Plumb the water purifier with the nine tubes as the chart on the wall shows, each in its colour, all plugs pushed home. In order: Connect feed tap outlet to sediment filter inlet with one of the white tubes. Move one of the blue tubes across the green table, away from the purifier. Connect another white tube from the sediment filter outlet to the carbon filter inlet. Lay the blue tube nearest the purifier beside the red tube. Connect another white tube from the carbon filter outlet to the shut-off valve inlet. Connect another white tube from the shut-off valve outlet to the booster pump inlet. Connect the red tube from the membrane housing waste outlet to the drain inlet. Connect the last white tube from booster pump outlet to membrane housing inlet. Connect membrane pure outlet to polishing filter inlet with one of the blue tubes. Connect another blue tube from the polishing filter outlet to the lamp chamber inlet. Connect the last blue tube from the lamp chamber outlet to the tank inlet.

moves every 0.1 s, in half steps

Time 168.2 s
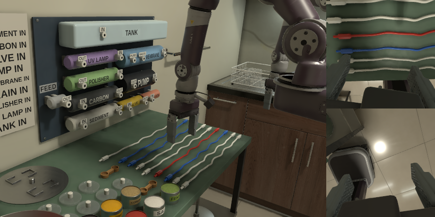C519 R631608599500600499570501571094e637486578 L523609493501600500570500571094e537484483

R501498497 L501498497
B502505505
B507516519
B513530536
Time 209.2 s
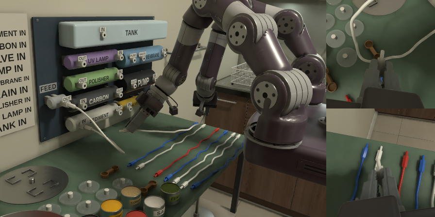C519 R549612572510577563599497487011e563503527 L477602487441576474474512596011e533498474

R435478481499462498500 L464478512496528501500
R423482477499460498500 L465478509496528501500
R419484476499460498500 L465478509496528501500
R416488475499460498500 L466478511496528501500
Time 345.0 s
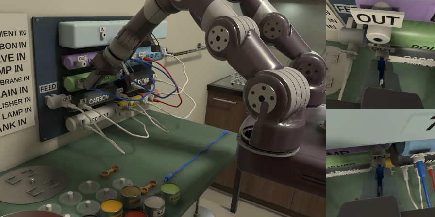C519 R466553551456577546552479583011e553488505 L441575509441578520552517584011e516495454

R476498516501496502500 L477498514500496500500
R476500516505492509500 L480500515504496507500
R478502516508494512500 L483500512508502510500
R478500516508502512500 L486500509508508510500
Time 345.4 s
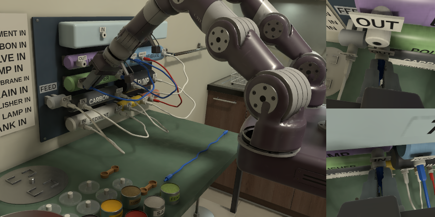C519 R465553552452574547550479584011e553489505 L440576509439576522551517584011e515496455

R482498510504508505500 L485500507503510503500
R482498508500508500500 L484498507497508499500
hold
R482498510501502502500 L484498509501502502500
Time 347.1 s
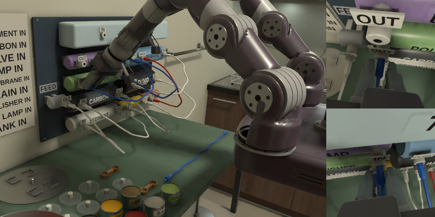C519 R466553551453574548552479583021e555486504 L441575509439576522552517584021e517493453

hold
R506494498 L505494496
R535470491500506500500 L521466481500494500500
R570446482499514503500 L540438462502486499500
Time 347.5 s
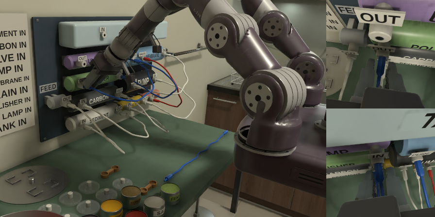C519 R468551551454575548553479582021e557484503 L442573507439576521551517584021e519491452

R602448490499524503500 L543434444504476499500
R616466508497534503500 L533450434503468497500
R619488522496538501500 L528476438503462497500
R616504525496540501500 L535498446503460497500
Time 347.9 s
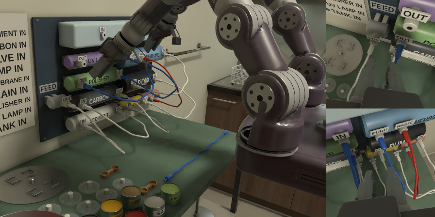C519 R491544551463575555570483570021e572473500 L450562495436576510532514594021e526481446

R617514523496540501500 L555518455503460497500
R618522520497540503500 L571532460504462499500
R615534517499540503500 L582544463504460499500
R609548517499542503500 L584552466504460499500
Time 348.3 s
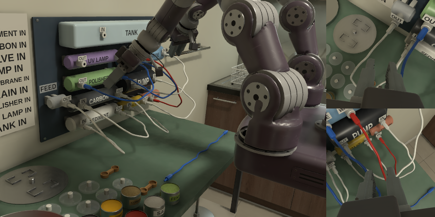C519 R512548555476576561585486551021e581469499 L461567487435576497508512599021e532479447

R596566517499540503500 L579556472504460499500
R586578518499538504500 L574560474504462499500
R580584518499538504500 L572562475504462499500
R577586517499538504500 L570564477504462499500
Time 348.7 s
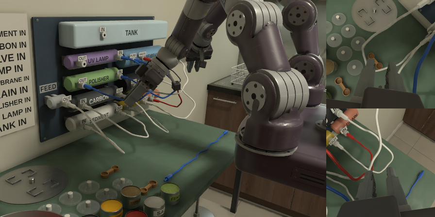C519 R531563559491576564596490525021e579471502 L477579482438576481481508598021e535483454

R575588518499538504500 L568564478504462499500
R571590519499536504500 L567566478502462499500
R569592518501536504500e451548550 L565568481503462501500
R566592516502536506500e450556554 L561570482504464501500
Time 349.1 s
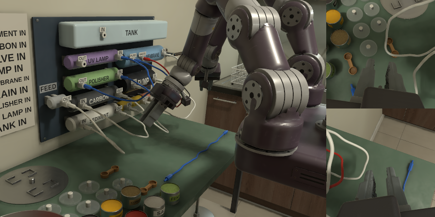C519 R548585564509577563600493494021e570480511 L493594477446576464451506587021e538492464

R566592516502536506500e453562557 L558570483504464501500
R566592516502534506500 L558570485504464501500
R566592516502534506500 L559570487504464501500
R566594516502536506500 L557572488504464501500
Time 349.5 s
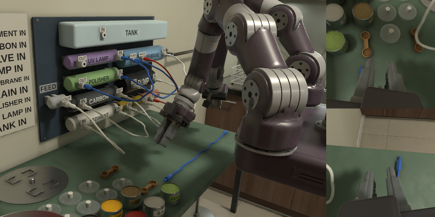C519 R562605569522577559595497468021e562494524 L505610474455576453430502571021e540503473

R564594515502536506500 L555572488503464501500
R559588512501534504500 L549568490503466501500
R538554507501522504500 L532542494502480499500
L511514496
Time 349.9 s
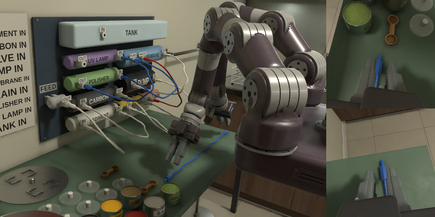C519 R573623572533578553585500447021e560510534 L515623473465576445416500554021e542515479

R503498495
L501498496502500499500
L499498498
R501502502 L497502499
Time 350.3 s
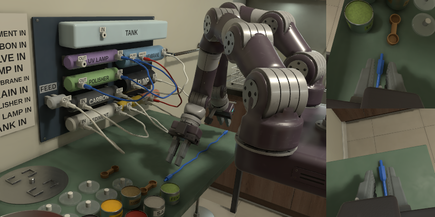C519 R574623572533578553585500447021e560510534 L515623472466576445415500553021e542515479

R506522506501500497500 L491522490502498499500
R511542509503502497500 L484544482502496499500
R506546506 L487548485
R503538501 L496540495
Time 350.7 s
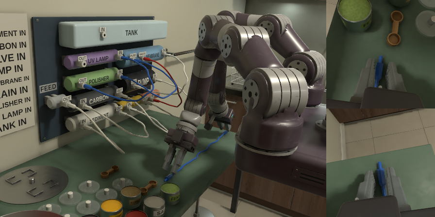C519 R575629573535577554584499446021e558518538 L513629471467577445414501552021e539521480

R501526497 L501528497
R501516496 L501516497
R501506496 L501506497
hold
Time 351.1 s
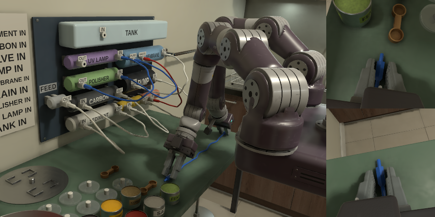C519 R575634574535576555584500446021e558522538 L512634471467577445415500552020e538524481

hold
R501504496498498501479 L501504497500500500479
hold
hold
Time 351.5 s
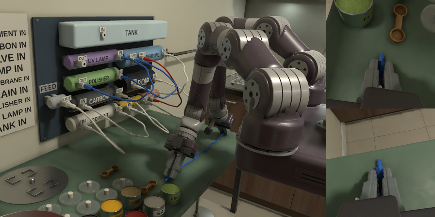C519 R575634574534576555585501447011e558522538 L513634470467576445415500552011e539525481

hold
L496504499503500501500
hold
hold
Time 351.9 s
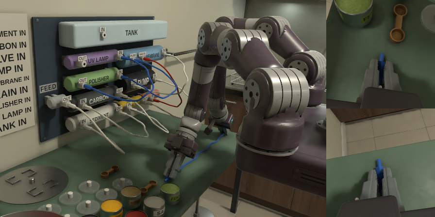C519 R575634574534576555585500447011e558522538 L513634470467577445414500552011e538524481

hold
R498456494499498498500 L499456503502504499500
R495410491499494498500 L500410506500512500500
R492394490500486500500 L502396506497522499500
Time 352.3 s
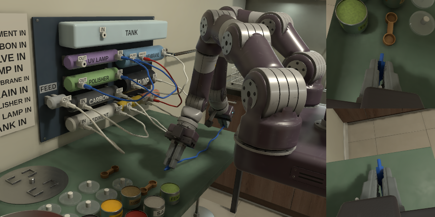C519 R574623573532576556587500450011e559513535 L512623472464577448418500557011e540516478

R490406489500478500500 L499410503497532497500
R473412488499474498500 L482420508495538497500
R451412484499474498500 L462428512495538497500
R432412480499474498500 L446434515495536497500
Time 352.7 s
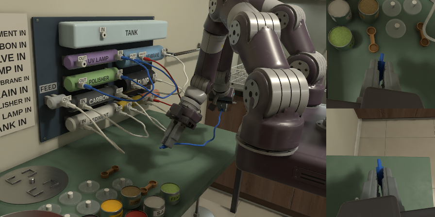C519 R568606571522577560594500465011e565495526 L509608474454577456434504575011e543501472

R426412478500474500500 L438438516496536499500
R423412477500474500500 L437436519496536501500
R424412474500476500500 L437436519496536501500
R424412474499474498500 L437436520496538499500
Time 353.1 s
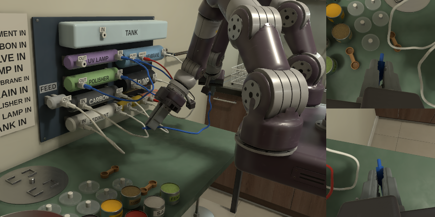C519 R552588566511576564599500483011e569481514 L495596478445577466455507589011e539492464

R422412475499474498500 L435436521496540499500
R420414474500474500500 L433436522496538501500
R419414472498474501500 L433438522494538502500
R419414472498472501500 L436436523494538502500
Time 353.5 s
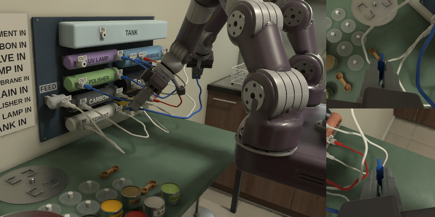C519 R533568560497576564600500505011e575473504 L479581484438577482486512598011e536485456

R421414471498472501500 L436436523496538501500
R421414471500474500500 L436436523496538501500
R419416472500474500500 L436434523495536504500
R419416472498474501500 L436434523495536504500
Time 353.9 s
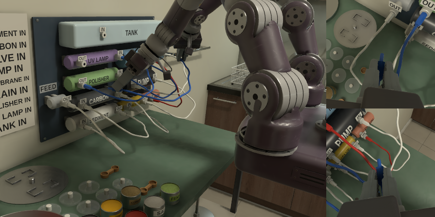C519 R516550555485576563597499524011e579470499 L465568489435576497513515598011e533480448

R422416473498474501500 L438436522495536504500
R421416471498474501500 L438434524495538504500
R421418471500474500500 L438434524495538504500
R421416471501472502500 L438434522495538504500
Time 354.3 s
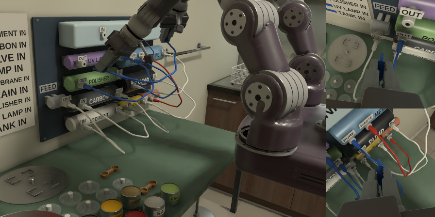C519 R499532549473577558591499542011e578470497 L452555495436576512539519590011e530478443

R426422474499472503500 L442440521497536503500
R455450483499482503500 L464460512499524503500
R485482494 L489484504
hold
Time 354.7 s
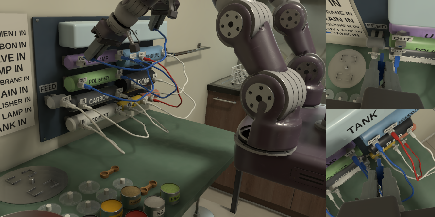C519 R491524546466576555586500552011e576471497 L445549498438575520551520583011e527478441

hold
hold
hold
hold
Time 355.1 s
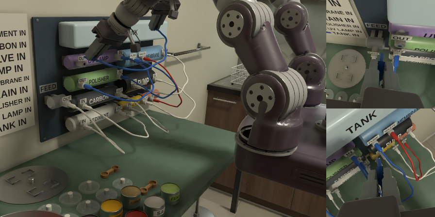C519 R491524546466576555586500552011e576471497 L445549498437575520551520584011e527478441

L502514514497500497500
L504530530496498493500
R502498499 L502534539496498493500
L501530535496500493500
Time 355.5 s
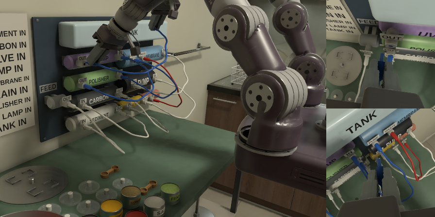C519 R491524546466576555586500552011e576471497 L445555504441579517551521583011e524483446

L498518526
R503498497 L494508515499500498500
L490500509
L487498506
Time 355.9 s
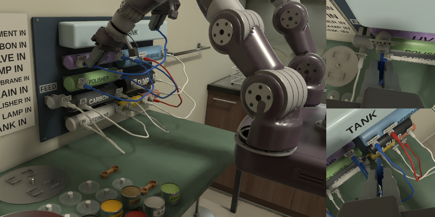C519 R491524546466576555586500552011e576471496 L443557508442580516552520583011e522487450

L484498507
L480498511
L473500515497498499500
L473500515497498497500
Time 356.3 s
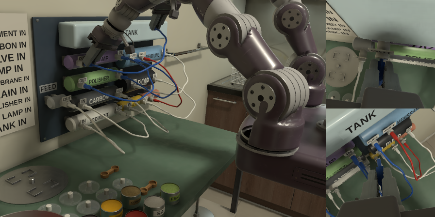C519 R492523546466576555586500552011e576471497 L441556509445582513551521583011e519491452

L477502514501496502500
L477504514507496508500
L477504514508502512500
R491504505499500498500 L477504512508508510500
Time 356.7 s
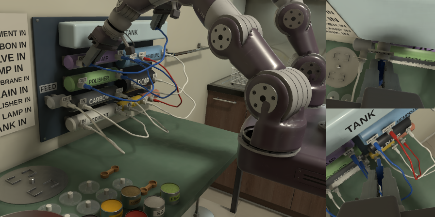C519 R492523545466576555586500552011e576471497 L440556510442580515550521584011e518492453

L478502509504510505500
L484502507500510500500
hold
hold
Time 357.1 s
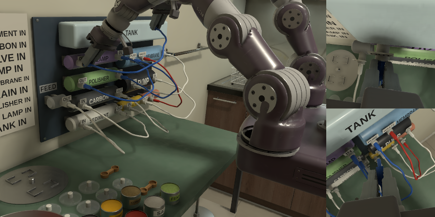C519 R492523545467576555586500552011e576471497 L440556510443581517554521582011e518492452

hold
L494502502503498501500
L504502499503494501500
L507502496
hold
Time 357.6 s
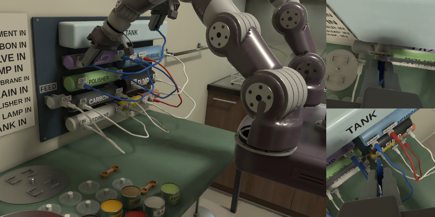C519 R491524546467577555586500552011e575471497 L440556510442580516551520583011e519490451

hold
hold
hold
L505502496497500499510
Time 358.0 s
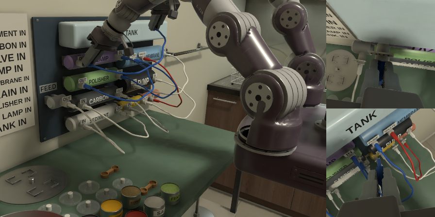C519 R491524546467577555586500552011e576471497 L440556510442580517552520583011e519490451

hold
hold
hold
R499498498500498500500 L507494496
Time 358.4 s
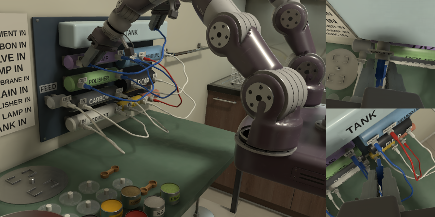C519 R491524546467577555586500552011e576471496 L440557509442580516552521583021e519490451

R494498500503490497500 L529472484502498499500
R485496499504482494500 L550452467504494499500
R476494491506478492500 L555462442508486499500
R465492482506476492500 L544480423510478499500
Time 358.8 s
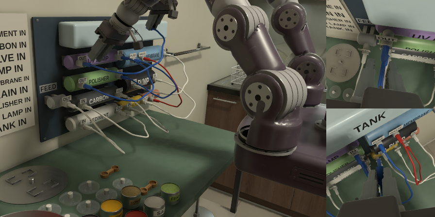C519 R488523546464576554579495561011e574471497 L448550503441579516547518586021e526481445

R450496470506474494500 L527480414512474498500
R441498462508472493500 L509468413514472498500
R440498458510472492500 L501460413515470499500
R440496457508472493500 L501456411515470499500
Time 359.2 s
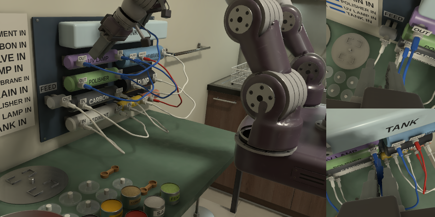C519 R476523539459576551566486574011e567475496 L451544485439578512530509595021e533472434

R441496456508472493500 L504454408515470501500
R447496459509474495500 L504456417513472502500
R469496474506484498500 L504472446507482502500
hold
